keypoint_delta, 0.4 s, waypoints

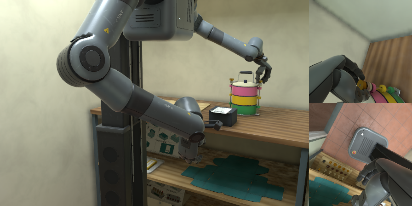R 157 358 879, 46 36 81, -38 91 -18, 35, tips 17 21 124, 26 72 125, 6 73 124, -15 73 121. L 594 200 1489, -13 96 26, -91 -1 -42, 24, tips 19 -26 123, 25 -67 125, 6 -65 125, -13 -42 58. Base. Camera 1244, 0 21 98, 100 1 0

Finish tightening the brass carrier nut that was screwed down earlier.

R500500500499504499502496500t500500500i500500500m500500500r500500500 L518500513482500449454500497t498502500i501497500m500495500r500501507 B500500500
